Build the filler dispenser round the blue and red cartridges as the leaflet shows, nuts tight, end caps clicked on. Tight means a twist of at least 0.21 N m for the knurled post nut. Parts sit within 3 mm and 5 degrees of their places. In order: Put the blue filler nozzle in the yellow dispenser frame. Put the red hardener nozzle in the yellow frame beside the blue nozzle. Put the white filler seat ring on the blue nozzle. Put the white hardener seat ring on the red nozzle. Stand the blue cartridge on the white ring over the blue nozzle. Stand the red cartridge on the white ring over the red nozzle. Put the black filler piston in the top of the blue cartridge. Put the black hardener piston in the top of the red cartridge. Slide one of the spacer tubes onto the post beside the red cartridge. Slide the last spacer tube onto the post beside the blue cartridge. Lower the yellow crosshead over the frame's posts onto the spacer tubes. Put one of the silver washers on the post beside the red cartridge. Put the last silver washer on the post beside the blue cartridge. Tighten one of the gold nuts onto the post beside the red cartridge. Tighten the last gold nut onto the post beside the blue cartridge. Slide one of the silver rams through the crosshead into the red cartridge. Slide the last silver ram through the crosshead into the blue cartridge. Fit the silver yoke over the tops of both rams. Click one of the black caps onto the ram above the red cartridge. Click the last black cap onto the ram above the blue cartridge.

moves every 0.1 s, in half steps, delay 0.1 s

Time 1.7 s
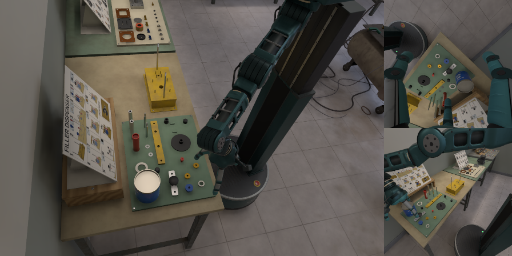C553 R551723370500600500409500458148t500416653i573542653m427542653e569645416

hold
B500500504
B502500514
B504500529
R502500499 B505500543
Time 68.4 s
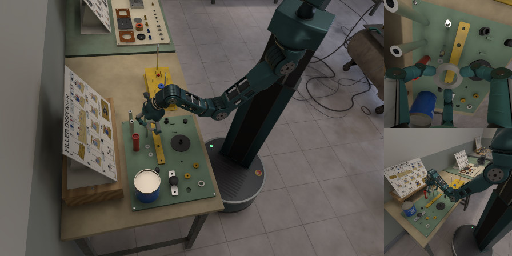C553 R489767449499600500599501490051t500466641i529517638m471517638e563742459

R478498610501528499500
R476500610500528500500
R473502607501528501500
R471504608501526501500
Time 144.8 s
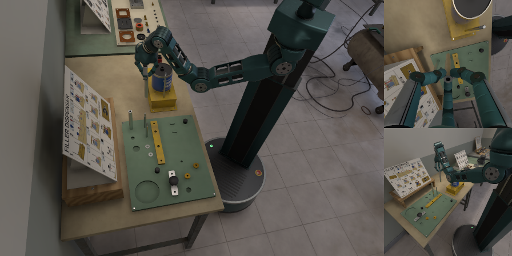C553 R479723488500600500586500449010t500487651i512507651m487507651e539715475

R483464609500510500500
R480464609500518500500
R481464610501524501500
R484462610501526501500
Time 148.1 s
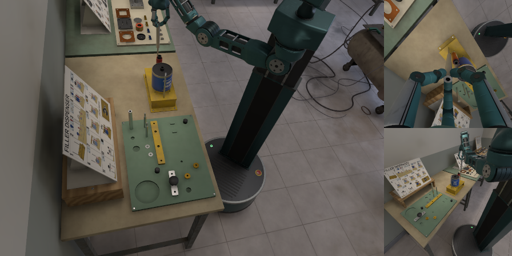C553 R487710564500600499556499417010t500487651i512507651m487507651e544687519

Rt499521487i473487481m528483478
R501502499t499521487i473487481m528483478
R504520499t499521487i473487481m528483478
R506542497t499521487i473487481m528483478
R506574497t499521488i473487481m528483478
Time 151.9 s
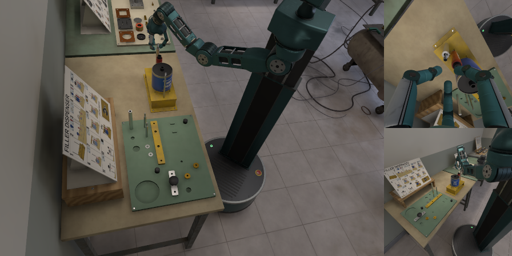C553 R485738553500600498556499417029t500477653i520512652m480511652e547709512

R475518394
R475518394500498500500
R473516395
R473516395
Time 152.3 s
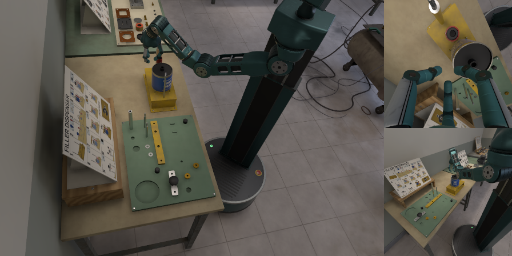C553 R479741531500600499557500418029t500477653i520512652m480511652e544715499

R472516393
R473516395
R473518395
R473518395
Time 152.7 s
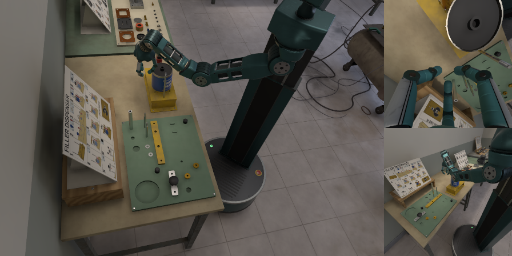C553 R474744509500600499557500418029t500477653i520512652m480511652e542718487

R473516395501498499500
R473514395
R473516395
R473516395500498500500
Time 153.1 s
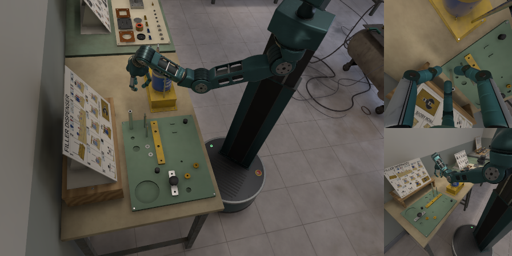C553 R468748488500600500558500418029t500477653i520512652m480511652e540716475

R475516396500496500500
R477518411
R483522430
R491528459499498501500
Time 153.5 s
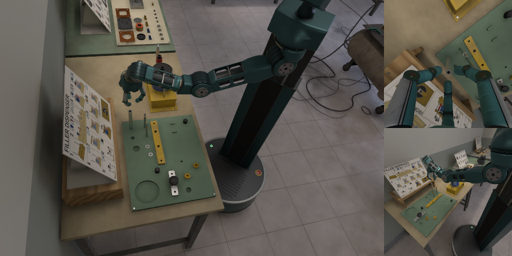C553 R463752468501600500559500419029t500477653i520512652m480511652e537710463

R496530482
R499522496
R499508499
hold
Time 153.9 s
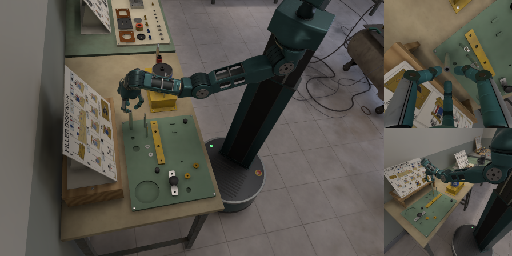C553 R462757464500600500560500420029t500477653i520512652m480511652e537709460

hold
R499514501t500501500i499500501
R499530501
R499538501m501500500
R497536500
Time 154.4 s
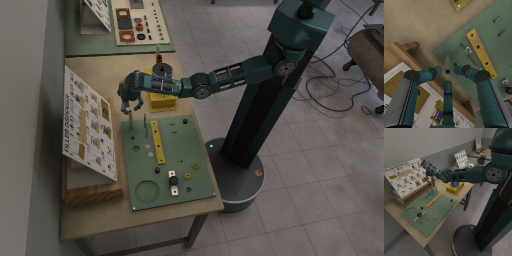C553 R462761464500600500560500420029t500478653i520511653m480511652e537710460

R497528500
R500520500
R500510500501500501500
hold
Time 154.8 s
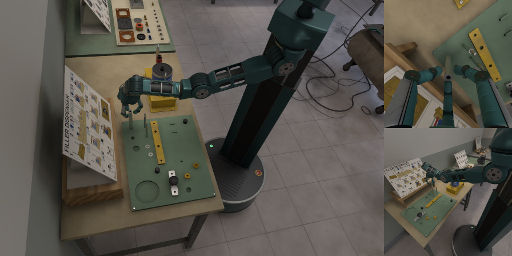C553 R462766464500600500560500420028t500478653i519511653m481511652e537710461

hold
hold
Rt500506500i495497500m503498501
hold
Rt500506499i495497499m504498500
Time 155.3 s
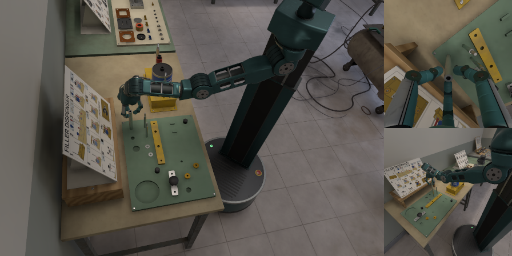C553 R462766464500600500560500420023t500481653i517510653m482510653e538710460

Rt500506500i494497500m505497500
Rt500505500i495497500m505497500
Rt500501500i499500500m502499500
Rt500508495i488493493m512493493
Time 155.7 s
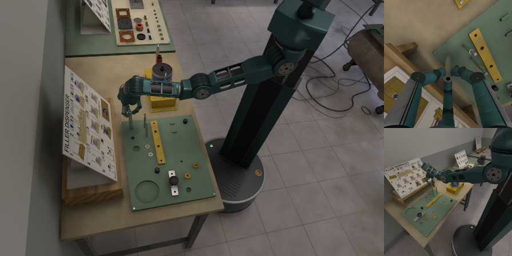C553 R462766464500600500560500420014t500486653i513508654m485509654e538710460

Rt500517490i477487484m522487485
Rt500524485i470483476m529483477
Ri472484478
hold
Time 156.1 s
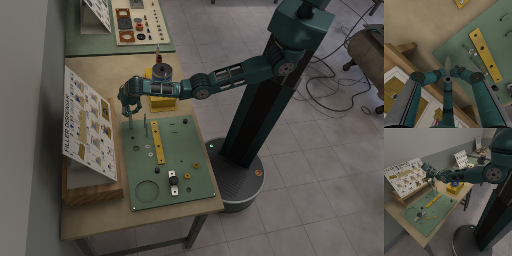C553 R462766464500600500560500420011t500487652i511507652m487508652e538710460

hold
R500496500t500522487
R500488500e500490500
R500476500e500476500
R501464501e500462500
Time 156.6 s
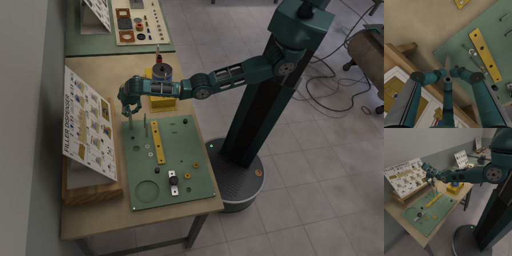C553 R462765464500600500560500420010t500488651i511506652m487508652e538710460

R503454500e500454500
R503444500e500452500
R500438500e500450500
R500442500e497450500
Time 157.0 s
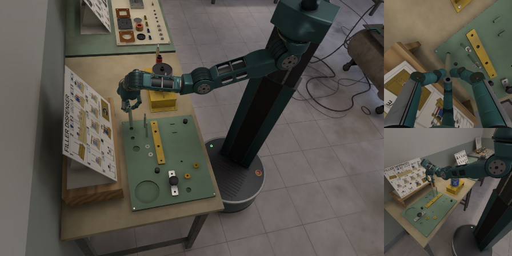C553 R462756464500600500560500420010t500488651i511506652m487508652e538701460

R500450500e499452501
R500454500e500454500
R500456500e500454500
R500454500e500454500
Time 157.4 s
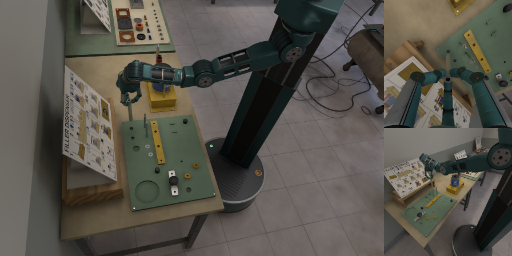C553 R462745464500600500560500420010t500488651i511506652m487508652e538691460

R501454499e500454500
R501452499e500454500
R500454500e500454500
R500456500e499454501
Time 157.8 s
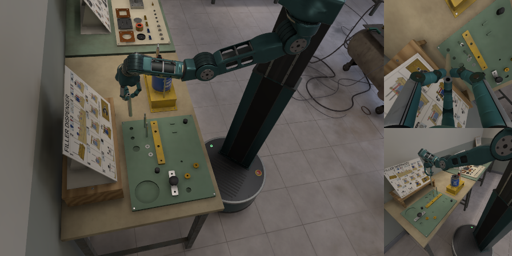C553 R462736464500600500560500420010t500488651i511506652m487508652e538682460

R501456501e500454500
R500454500e500454500
R500456500e500456500
R500462500e500458500
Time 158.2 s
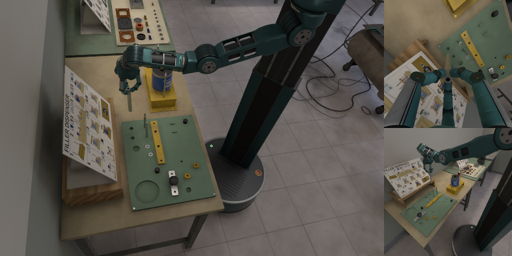C553 R462727464500600500560500420010t500488651i511506652m487508652e538673460

R500474500e500462500
R503488500e499480499
hold
hold
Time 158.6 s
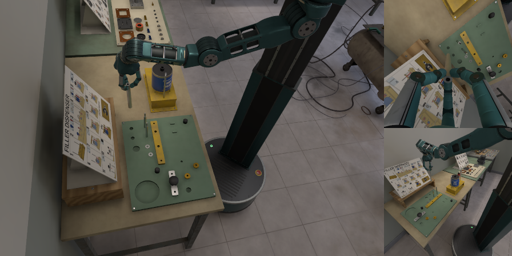C553 R462721464500600500560500420010t500488651i511506652m487508652e538665460

hold
hold
R510490513500498500500
R525482529500496500500
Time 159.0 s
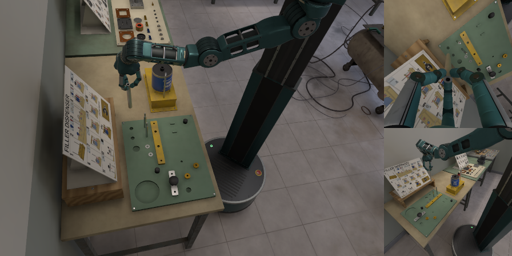C553 R462721464500600500560500420010t500488651i511506652m487508652e538666460

R544474549500494500500
R556466560499490499500
R564462569499488499500
R565458573500486500500
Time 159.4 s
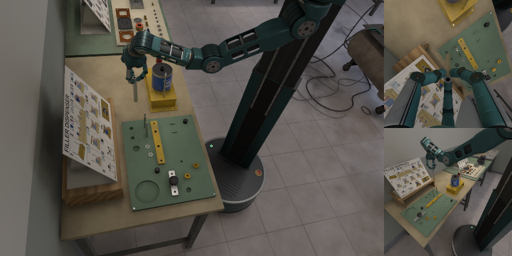C553 R469717473500600500563500423010t500488651i511506652m487508652e544678465

R565460573501486499500
R565458573500486497500
R565458573500488497500
R565458573500488497500
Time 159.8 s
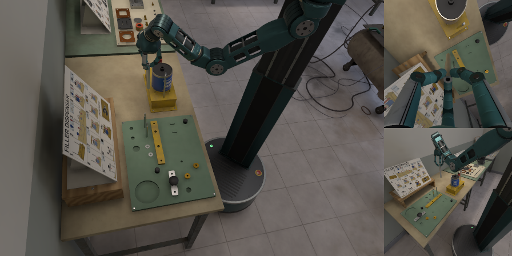C553 R483708488500600500570500429010t500488651i511506652m487508652e551687474

R561462569
R556466563499494499500
R543480550i473485480m528482478
R529494533
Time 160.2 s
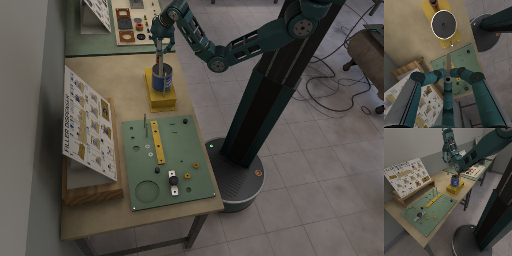C553 R495701502500600500575500433010t500488651i511506652m487508652e554690482

R515502516
R504500504501500499500
hold
Rm528482478
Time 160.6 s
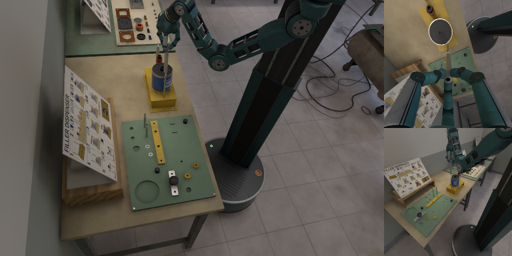C553 R500700506501600500575499434010t500488651i511506652m487508652e556691485

R501500501m528482478
R504508510499500501500m528482478
R507516518497500503500m528482478
R505516517497500503500m528482478
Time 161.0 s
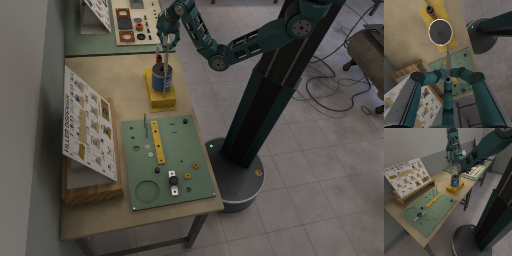C553 R500701507501600500575499434010t500488651i511506652m487508652e556691486

R503512509m528482478
R500512503499500501500m528482478
R500516500m528482478
R499518501m528482478
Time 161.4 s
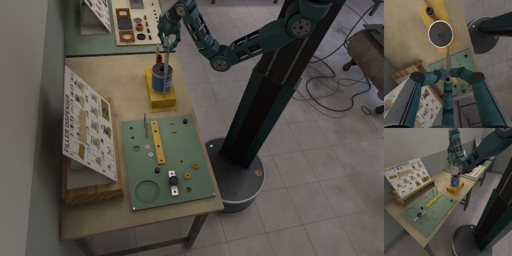C553 R500704509499600498575499434010t500488651i511506652m487508652e559693487

R497518500m528482478
R496516501m528482478
R497516500m528482477
R497516500m528482477
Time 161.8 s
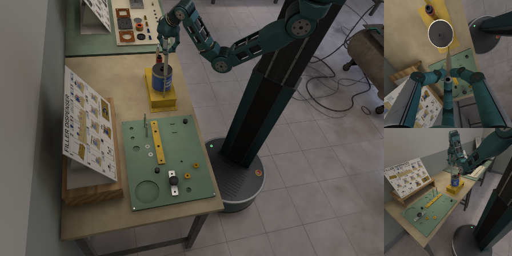C553 R500707509499600498575499434010t500488651i511506652m487508652e560694487

R499516499m528482477
R500510500m528482478
Rm528482478
Rm528482478
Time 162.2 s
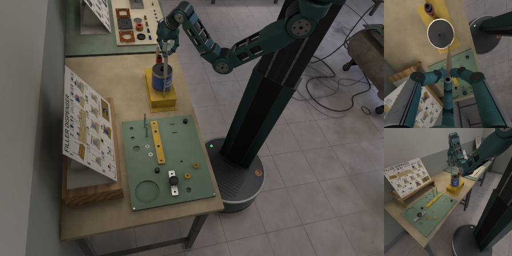C553 R499710509499600498575499434010t500488651i511506652m487508652e561696486

R500500500m528482477
R500504500m528482477
R504520499m528482477
R507542499m528482477
R507572499m528482477
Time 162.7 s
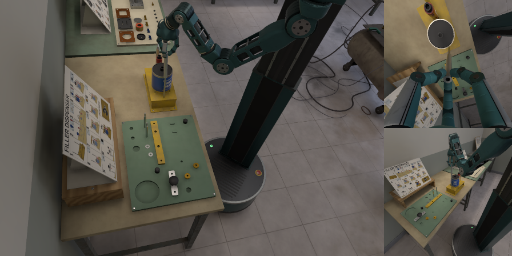C553 R499712509499600498575499434010t500488651i511506652m487508652e562696486

R503596500m528482477
R501608499m528482477
R501606499m528482477
R501598499m528482477
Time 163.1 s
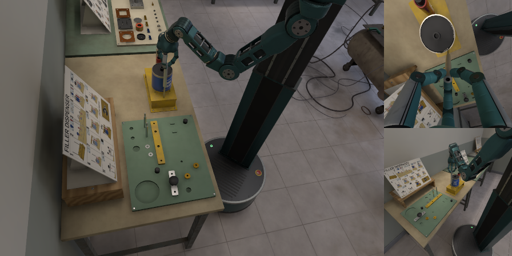C553 R500730509500600498575499434010t500488651i511507652m487508652e570702484

R500584500m528482477
R500558500m528482477
R500534500m528482477
R500516500m528482477
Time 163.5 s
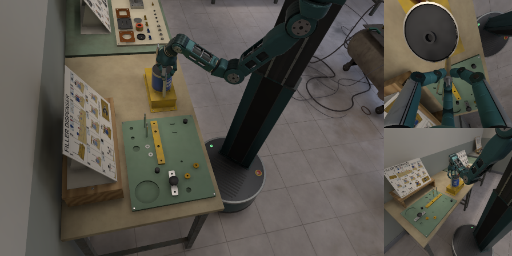C553 R500747509500600498575499434010t500488651i511507652m487508652e576705483

R500508500m528482477
Rm528482477
R500500500m528482477
Rm528482477
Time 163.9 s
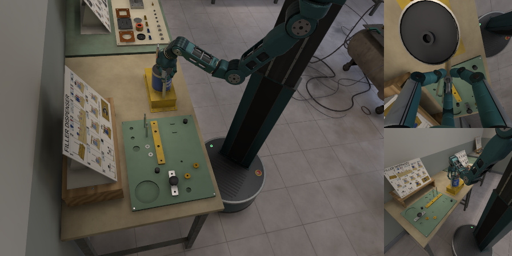C553 R500750509499600498575499434010t500488651i511507652m487508652e576706483

Rt499521487m528482477
R500500500t500516490i479488486m522485484
Rt500506497i492496496m508495496
Rt500499500i501500500m499500500
Rt500499500
Rt500498500i501501500m499501500
Rt500498500i501501500m499501500
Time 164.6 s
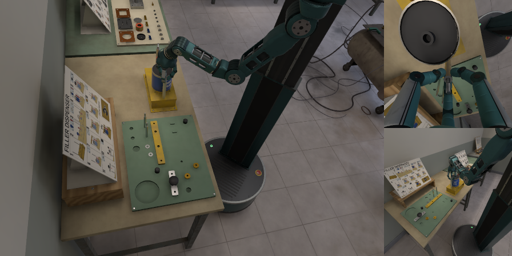C553 R500749509499600498575499434015t500485652i513508652m485509652e576706483

Rt500494500i505503500m496502500
Rt500488501i511506500m490506500
Rt500484501i514508500m487508500
Rt500483500i515509500m485508500
Rm491505500
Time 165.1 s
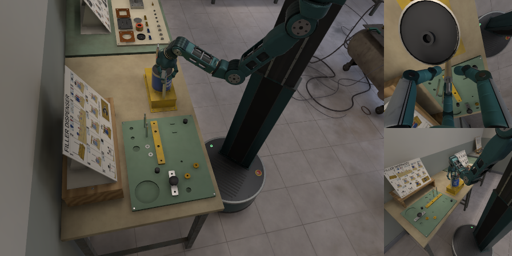C553 R500750509499600498575499434037t500473653i522513652m476514653e576706482

Rt500494500m495503500
hold
hold
R500496500
R500480500
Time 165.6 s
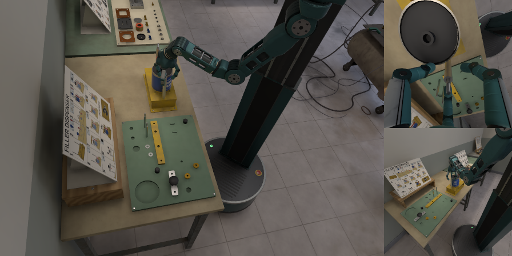C553 R500750509499600498575499434059t500462653i533519652m467519653e576706482

R500460500
R500444497
R500442492
R496464473
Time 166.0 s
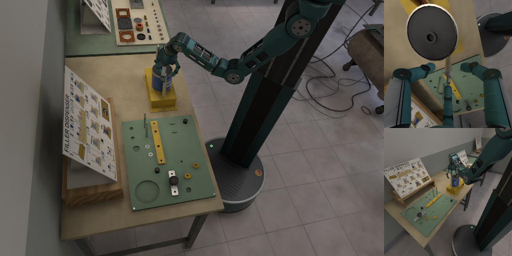C553 R500743509499600498575499434059t500462653i533519652m467519653e575705483

R495496449
R493524424
R492538408501504499500
R490544398501506499500
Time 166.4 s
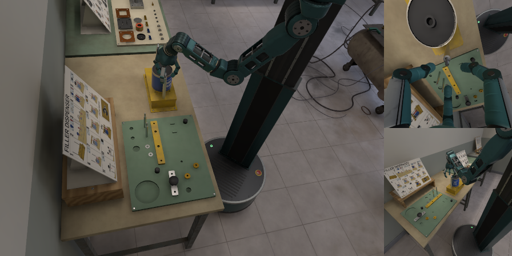C553 R499740500499600498575499434059t500462653i533519652m467519653e574705479

R490546398501506499500
R490548398500506500500
R490546398500508500500
R489546397500508500500
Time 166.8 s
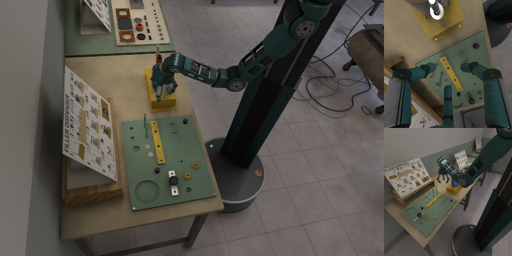C553 R497750479500600499572499431059t500462653i533519652m467519653e575706471

R489544397500506500500
R490544401500506500500
R493540409
R494530428500502500500
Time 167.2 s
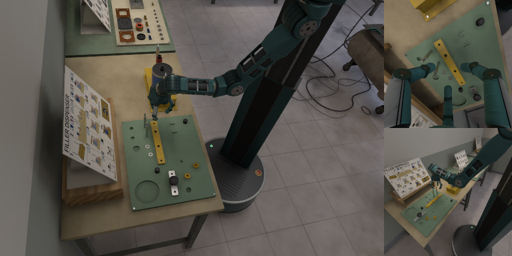C553 R495759458500600500569500427059t500462653i533519652m467519653e571703462

R495520452
R496510476
hold
R500500500
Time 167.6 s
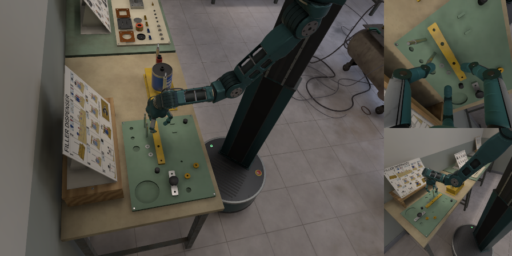C553 R494764447500600500568500427059t500462653i533519652m467519653e568700456

hold
hold
R500508500e503510500
R500522500e501524499
R501540501e500538500
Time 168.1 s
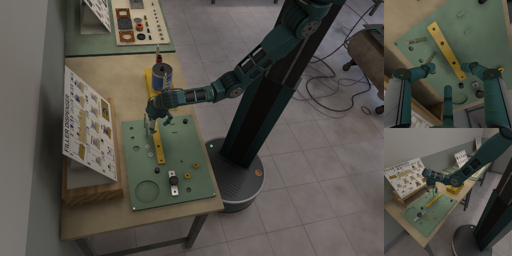C553 R494764447500600500568500427059t500462653i533519652m467519653e568700456

R500550500e500544500
R500558500e500546500
R500550500e500546500
R500544500e500544500
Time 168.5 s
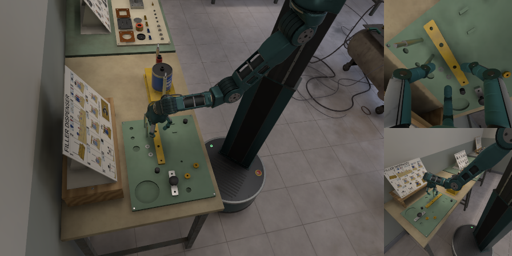C553 R494774447500600500568500427059t500462653i533519652m467519653e568709456

R500542500e500544500
R500544500e500544500
R500544500e500544500
R500536500e501544499
